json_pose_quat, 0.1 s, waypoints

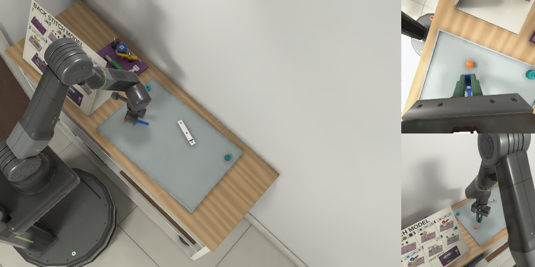R 487 -82 908, -9 17 -98, 88 48 0, 13. Base. Camera 96 -619 2376, 35 18 -92, 67 -73 11
{"arm": {"position": [0.487, -0.082, 0.908], "rotation": [0.083, -0.510, -0.855, -0.048], "gripper": 0.013}, "base": [0.000, 0.000, 0.000]}

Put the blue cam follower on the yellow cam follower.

{"arm": {"position": [0.533, -0.068, 0.918], "rotation": [0.071, -0.683, -0.724, -0.064], "gripper": 0.000}}
